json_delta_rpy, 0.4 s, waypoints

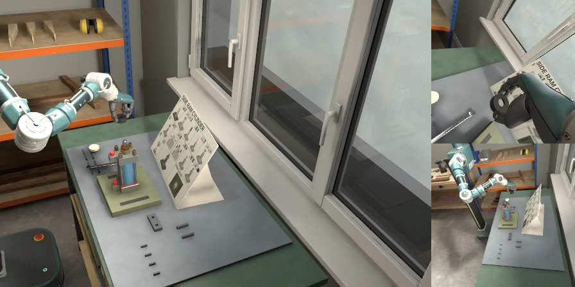R 525 -158 1022, 1 0 -100, 87 50 1, 35, tips 15 21 124, 24 71 126, 6 71 125, -10 43 56, -22 42 51. Base. Camera 176 -1648 1920, 39 74 -56, 90 -43 6

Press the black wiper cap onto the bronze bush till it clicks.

{"arm": {"position": {"x": -17.3, "y": -82.4, "z": 26.9}, "rotation": {"roll": -0.1, "pitch": 0.7, "yaw": 26.2}, "grip": 0.21, "thumb": {"thumb_x": 0.9, "thumb_y": 14.2, "thumb_z": -2.8}, "index": {"index_x": -1.1, "index_y": -7.5, "index_z": -2.2}, "middle": {"middle_x": -0.2, "middle_y": -8.1, "middle_z": -2.3}, "ring": {"ring_x": -0.3, "ring_y": -0.6, "ring_z": 0.1}, "little": {"little_x": 0.7, "little_y": -0.8, "little_z": 0.9}}}
